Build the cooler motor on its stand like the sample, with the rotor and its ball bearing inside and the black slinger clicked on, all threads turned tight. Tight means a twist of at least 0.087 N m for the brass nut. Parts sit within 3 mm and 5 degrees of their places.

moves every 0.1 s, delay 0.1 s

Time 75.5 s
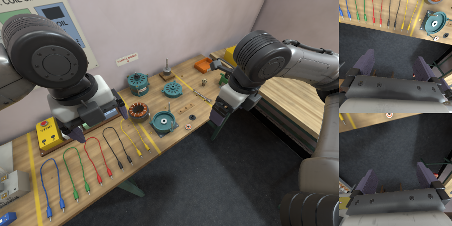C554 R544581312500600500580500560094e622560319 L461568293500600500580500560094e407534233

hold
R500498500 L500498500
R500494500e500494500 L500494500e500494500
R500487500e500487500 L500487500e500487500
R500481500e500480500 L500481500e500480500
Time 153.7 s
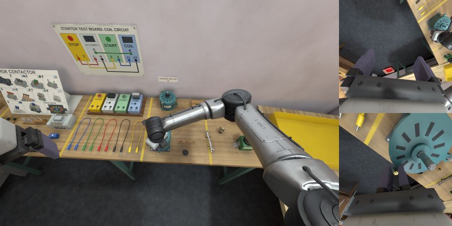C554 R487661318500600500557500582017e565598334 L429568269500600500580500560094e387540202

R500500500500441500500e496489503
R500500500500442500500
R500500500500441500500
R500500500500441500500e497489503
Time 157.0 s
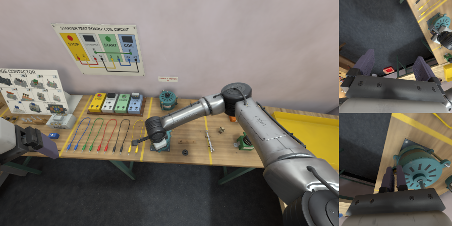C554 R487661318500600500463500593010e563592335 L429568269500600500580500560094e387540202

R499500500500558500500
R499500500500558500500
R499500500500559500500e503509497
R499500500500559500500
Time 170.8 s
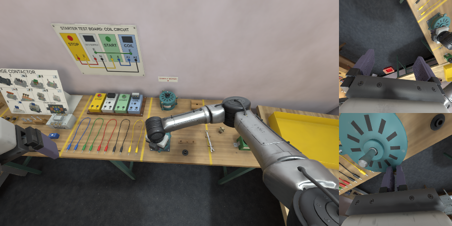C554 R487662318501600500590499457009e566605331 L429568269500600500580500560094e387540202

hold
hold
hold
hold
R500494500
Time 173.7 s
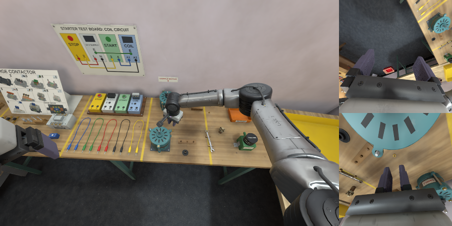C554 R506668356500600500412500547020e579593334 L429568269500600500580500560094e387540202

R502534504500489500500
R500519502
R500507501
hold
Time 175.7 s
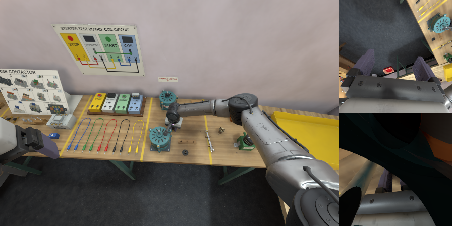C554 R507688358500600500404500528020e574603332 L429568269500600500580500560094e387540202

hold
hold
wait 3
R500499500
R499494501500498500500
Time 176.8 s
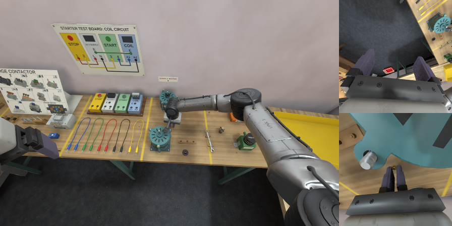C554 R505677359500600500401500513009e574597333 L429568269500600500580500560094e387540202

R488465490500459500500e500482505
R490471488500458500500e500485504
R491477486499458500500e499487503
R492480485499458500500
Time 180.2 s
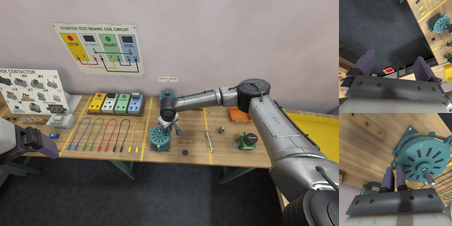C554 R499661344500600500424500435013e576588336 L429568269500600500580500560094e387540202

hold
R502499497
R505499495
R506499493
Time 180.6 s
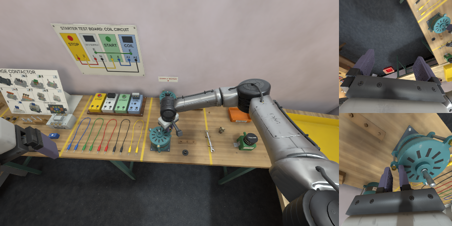C554 R500661343500600500424500435018e577588336 L429568269500600500580500560094e387540202

R506500494
R503500496
R501500498
hold
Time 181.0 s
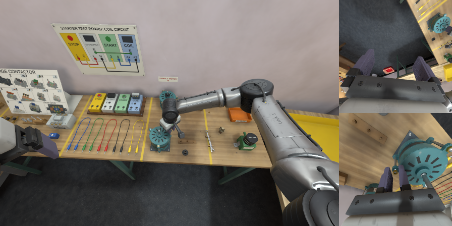C554 R502661341500600500424500435018e579588335 L429568269500600500580500560094e387540202

R500500500500500500482
hold
hold
hold
hold
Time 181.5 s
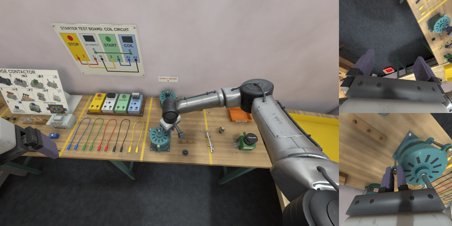C554 R502661341500600500424500435010e579588335 L429568269500600500580500560094e387540202

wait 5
R499500499
hold
hold
R499500499500522500500
R499500499500544500500
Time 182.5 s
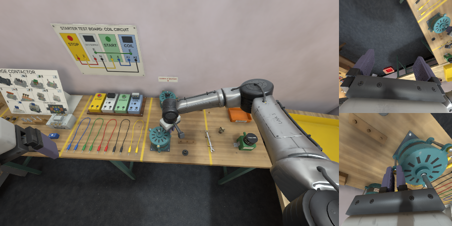C554 R502661341500600500423500436009e579588335 L429568269500600500580500560094e387540202

R499500499500556500500e501503499
R499500499500557500500
R499500499500557500500
R499500499500557500500
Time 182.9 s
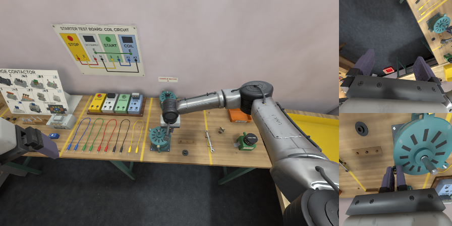C554 R502661341500600500400500508009e579590335 L429568269500600500580500560094e387540202

R499500499500557500500
R498500499500557501500e501504499
R498500499500558501500
R498500499500558500500
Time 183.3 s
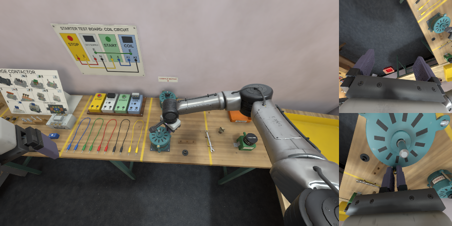C554 R502661341500600500436500577009e580592334 L429568269500600500580500560094e387540202

R498500499500557500500
R498500499500557501500
R498500499500557501500e501505498
R498500499500558501500
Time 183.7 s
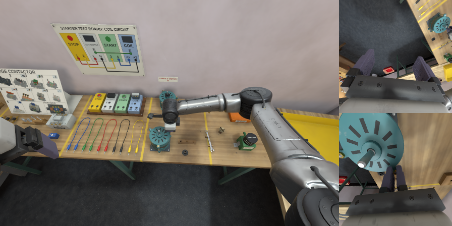C554 R502661341500600501512499599009e581595333 L429568269500600500580500560094e387540202

R498500500500557500500
R498500500500557500500
R498500500500557501500e501506498
R498500500500557501500
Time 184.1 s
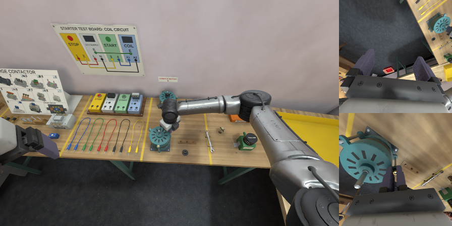C554 R502661341501600500579499561009e581598332 L429569269500600500580500560094e387540202

R498500500500558500500
R498500500500558500500
R498500500500558500500e501507497
R499500500500557500500
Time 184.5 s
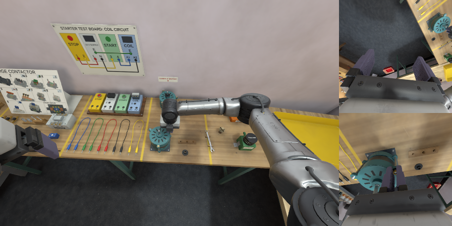C554 R502661341501600500599499485009e581601331 L429568269500600500580500560094e387540202

R499500500500557500500
R499500500500556500510
R499500500500548500508e500505498
R499500500501538500500
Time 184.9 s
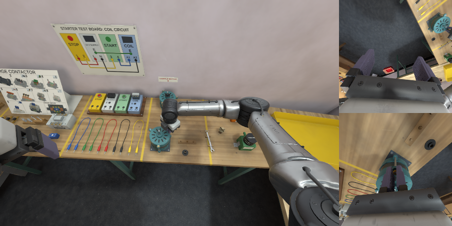C554 R502661341500600499559499419009e582605330 L429568269500600500580500560094e387540202

R499500500500522500500
R500500500500508500500
R501500500
hold
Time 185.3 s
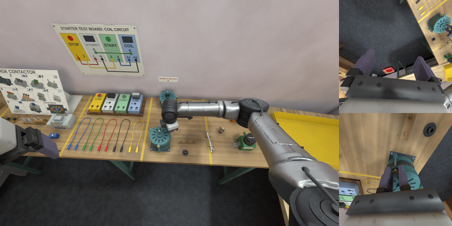C554 R501661341500600500535500407017e582605329 L429568269500600500580500560094e387540202

R500500500500500500500
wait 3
R500500500500477500500
R500500500500454500500
R500500500500442500500
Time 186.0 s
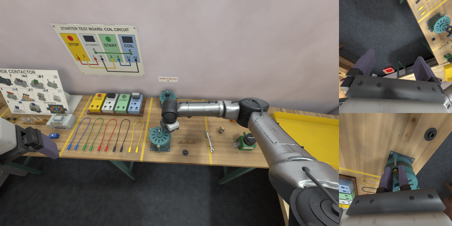C554 R501661341500600500554500416017e582605329 L429568269500600500580500560094e387540202

R500500500500442500500e500489505
R500500500500442500500
R501499501500442500500
R500500500500441500500
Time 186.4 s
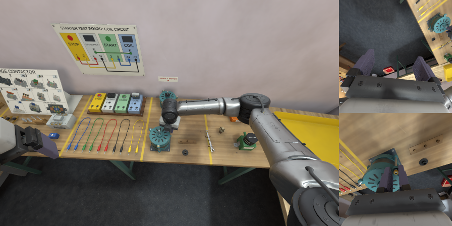C554 R502661341500600500596500472017e581601331 L429568269500600500580500560094e387540202

R500500500500441500500
R500500500500441500500e498491503
R500500500500441500500
R500500500500442500500
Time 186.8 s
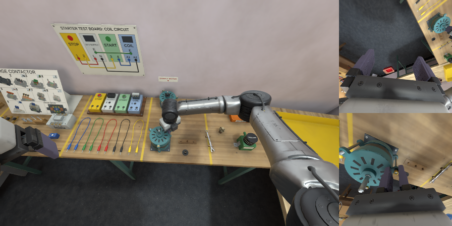C554 R502661341500600501579500561017e581599332 L429568269500600500580500560094e387540202

R500501500500442500500
R500500500500442500500e498492503
R500499500500441500500
R500499500500441500500
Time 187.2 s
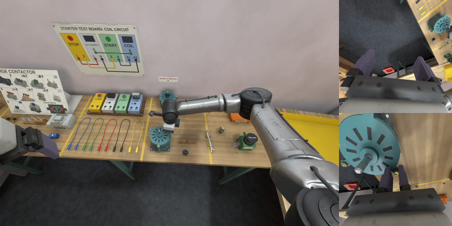C554 R502661341500600500509500600017e581596333 L429568269500600500580500560094e387540202

R500500500500441500500
R500501500500441500500e497491503
R500500500500441500500
R500499500500442500500
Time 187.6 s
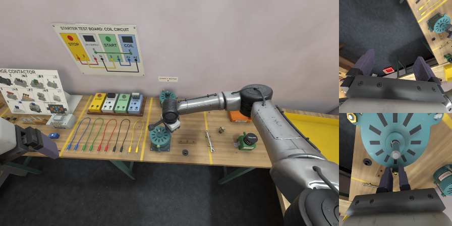C554 R502661341500600500432500573017e580593334 L429568269500600500580500560094e387540202

R500500500500442500500
R500500500500442500500
R500500500500441500500
R499499500500441500500e497493502
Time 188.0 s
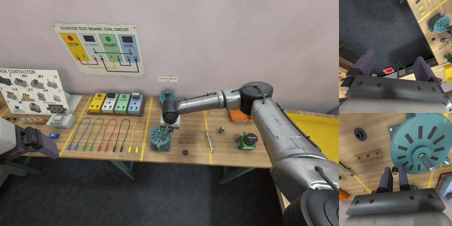C554 R502661341500600500400500500017e580590335 L429568269500600500580500560094e387540202

R500500500500442500483
R500500500500450500500
R500500500500462500500
R500500500500478500500
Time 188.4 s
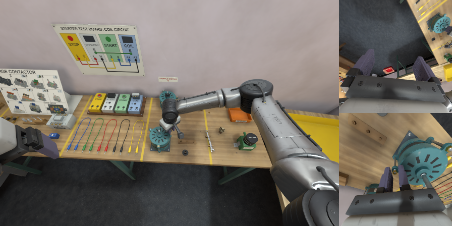C554 R502661341500600500427500431014e579588335 L429568269500600500580500560094e387540202

hold
hold
hold
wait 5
R499500499500523500500e500500500
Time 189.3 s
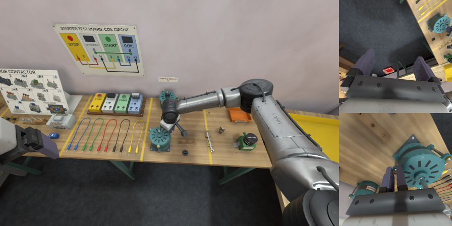C554 R502661341500600500437500423010e579588335 L429568269500600500580500560094e387540202

R499500499500546500500
R499500499500558501500
R499500499500559500500e502504499
R499500499500559500500
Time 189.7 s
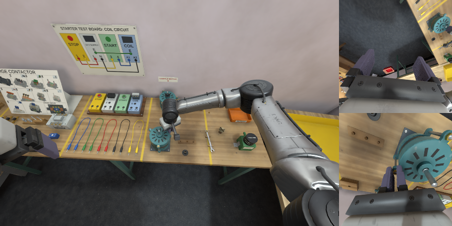C554 R502661341500600500407500463010e579589335 L429568269500600500580500560094e387540202

R499500499500559500500
R499500499500560500500
R498500499500560500500e502506498
R498500499500560501500
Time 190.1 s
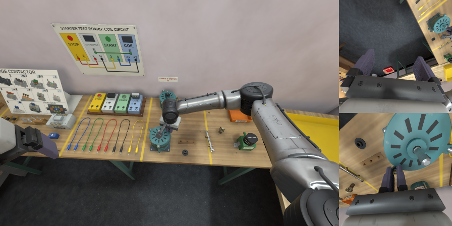C554 R502661341500600500410500544010e580591334 L429568269500600500580500560094e387540202

R498500499500559501500
R498500499500559501500e502506498
R498500499500559500500
R498500499500560500500
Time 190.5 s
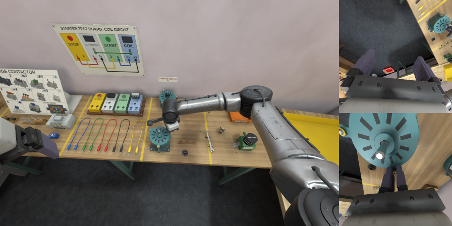C554 R502661341500600501462499592010e580594333 L429568269500600500580500560094e387540202

R498500499500560501500e501506498
R498500499500560501500
R498500499500559501500
R498500499500559500500
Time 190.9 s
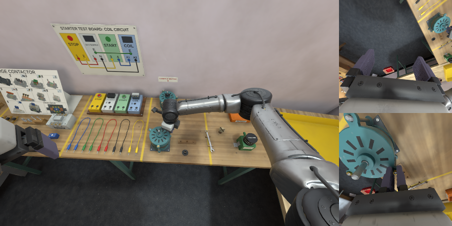C554 R502661341500600501552499585010e581597333 L429568269500600500580500560094e387540202

R498500500500559500500e500506498
R498500500500559500500
R498500500500560501500
R498500500500560501500
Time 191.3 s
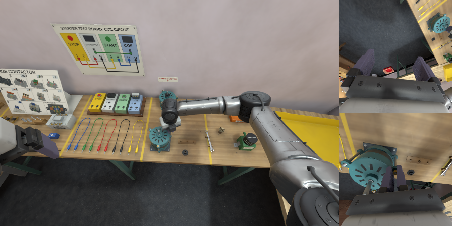C554 R502661341501600500595499530010e581599332 L429568269500600500580500560094e387540202

R499500500500560500500e501507497
R499500500500560500500
R499500500500558500510
R499500500500550500507
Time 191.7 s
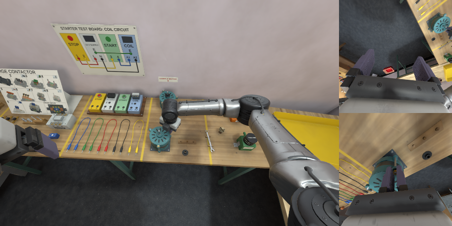C554 R502661341501600500580499440010e582603330 L429568269500600500580500560094e387540202

R499500500500539500500e500505498
R499500500500523500500
hold
hold
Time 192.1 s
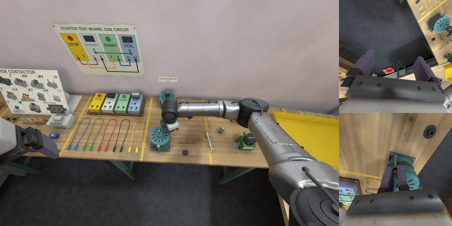C554 R502661341500600500537499407017e582605329 L429568269500600500580500560094e387540202

hold
hold
hold
R500500500500477500500
R500500500500454500500
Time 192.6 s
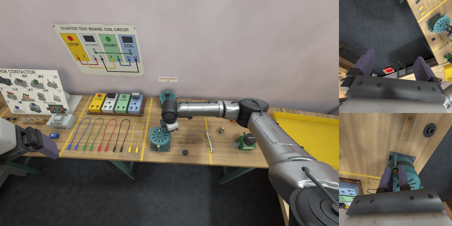C554 R502661341501600500535499407017e582605329 L429568269500600500580500560094e387540202

R500500500500442501500e500490504
R500500500500442501500
R500500500500441500500
R500500500500441500500
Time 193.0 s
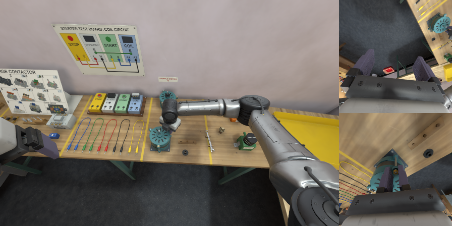C554 R502661341500600500588500453017e582602330 L429568269500600500580500560094e387540202

R500500500500441500500e499490504
R500500500500442500500
R500499500500442500500
R500500500500441500500
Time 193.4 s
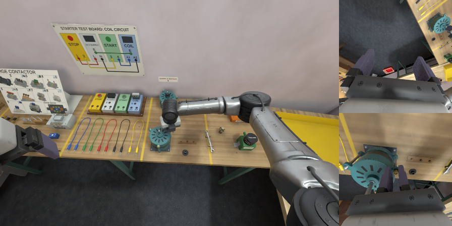C554 R502661341500600500594500534017e581599332 L429568269500600500580500560094e387540202

R500500500500441500500
R500500500500442500500e498492503
R499500500500441500500
R500500500500441500500
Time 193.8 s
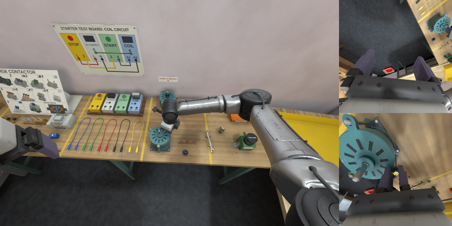C554 R502661341500600500539500592017e581596333 L429568269500600500580500560094e387540202

R500500500500441500500e498492503
R500499500500442500500
R500500500500441500500
R500500500500441500500
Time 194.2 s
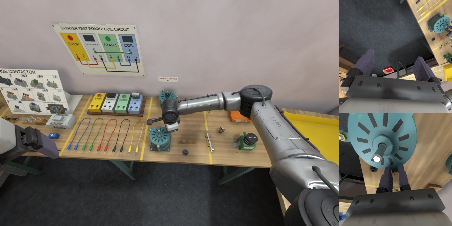C554 R502661341500600500458500591017e580593334 L429568269500600500580500560094e387540202

R500500500500442500500e498492502
R500500500500441500500
R500500500500441500500
R500500500500442500500
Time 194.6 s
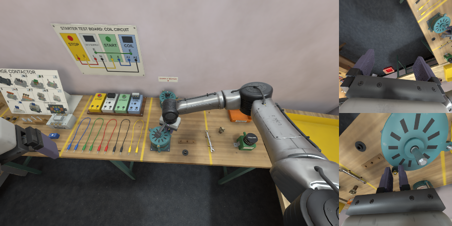C554 R502661341500600500408500540017e579591335 L429568269500600500580500560094e387540202

R500500500500442500500
R500500500500443500483e498492502
R500500500500451500500
R500499500500461500500
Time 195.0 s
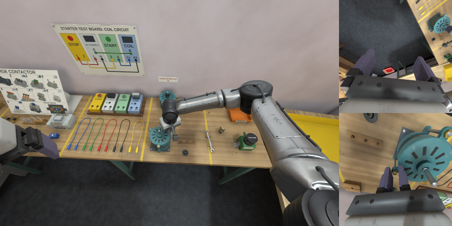C554 R502661341500600500413500450017e579589335 L429568269500600500580500560094e387540202

R500500500500477500500
hold
R499500499
hold
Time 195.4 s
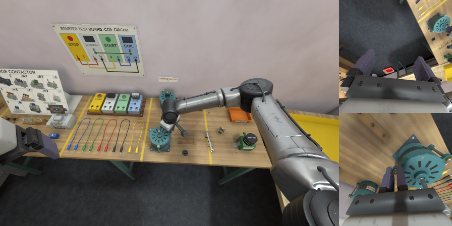C554 R502661341500600500437500422010e578588335 L429569269500600500580500560094e387540202

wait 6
R499500499499524500500
R499500499499547500500
R499500499500558500500e502504499
R499500499500559500500
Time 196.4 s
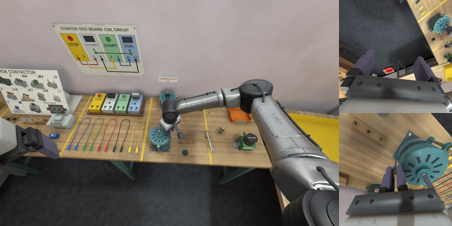C554 R502661341500600500417500445010e579589335 L429569269500600500580500560094e387540202

R499500499500560500500
R499500499500560500500
R499500499500559500500e501504499
R498500499500559500500
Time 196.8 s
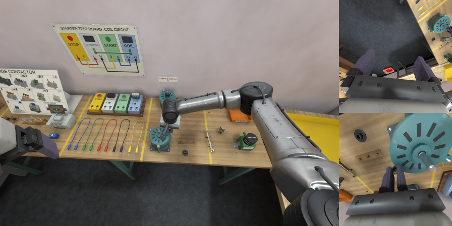C554 R502661341500600500403500525010e580591334 L429568269500600500580500560094e387540202

R498500499500559500500
R498500499500560500500
R498500499500560501500
R498500499500559501500e501506498
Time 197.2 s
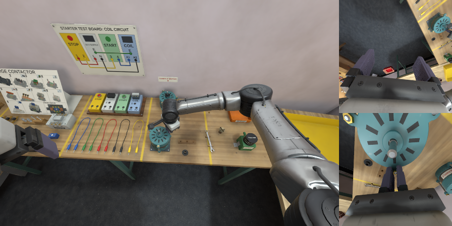C554 R502661341501600500453500588010e580593334 L429568269500600500580500560094e387540202

R498500499500559501500
R498500499500559500500
R498500499500559500500
R498500499500559500500e500506498
